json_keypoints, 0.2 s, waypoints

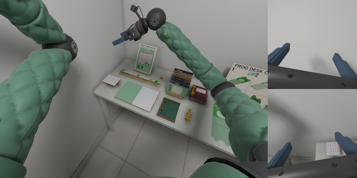R 773 -76 461, 37 79 -50, 89 -45 -6, 110. L 472 376 999, 59 74 32, 73 -30 -62, 110. Base. Head -12 47. Camera 143 -20 749, 66 -14 -74, -21 -98 0
{"right": {"points": [728.8, -170.4, 520.7, 715.0, -46.6, 465.2, 830.5, -105.6, 456.9]}, "left": {"points": [401.6, 286.3, 960.9, 518.9, 356.0, 959.3, 424.7, 395.4, 1039.6]}, "base": [0.0, 0.0, 0.000], "head": [-0.212, 0.822]}

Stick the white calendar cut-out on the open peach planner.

{"right": {"points": [750.0, -194.4, 455.9, 743.3, -73.2, 393.6, 854.3, -140.5, 386.4]}, "left": {"points": [401.5, 286.7, 960.7, 518.8, 356.3, 959.0, 424.5, 395.7, 1039.4]}, "base": [0.0, 0.1, 0.000]}
